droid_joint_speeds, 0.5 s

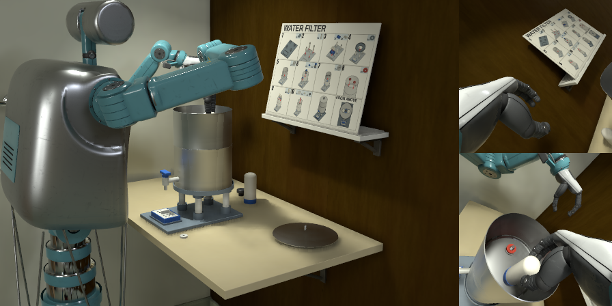R joints 120 33 -92 113 -88 59 -151, 460 -18 345, 0 0 -100, 58 82 0, 39, tips 15 16 125, 24 70 126, 7 71 126. L joints 68 38 -23 110 56 -75 14, 600 182 412, 43 -25 -87, -75 43 -50, 46, tips 15 -16 124, 24 -77 125, 6 -78 126. Torso joints 254. Base. Camera -395 -1467 618, 53 82 -23, 84 -54 1

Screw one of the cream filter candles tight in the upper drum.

[0.39, -0.47, -0.25, 0.10, -0.39, 0.77, 2.24, 0.78, 0.003, 0.039, -0.008, -0.003, -0.021, -0.005, -0.002, -0.020, -0.006, 0.01, 0.00, 0.00, 0.00, 0.00, 0.00, 0.00, 0.52, 0.000, 0.000, 0.000, 0.000, 0.000, 0.000, 0.000, 0.000, 0.000, -0.002, 0.000, 0.000, 0.000]
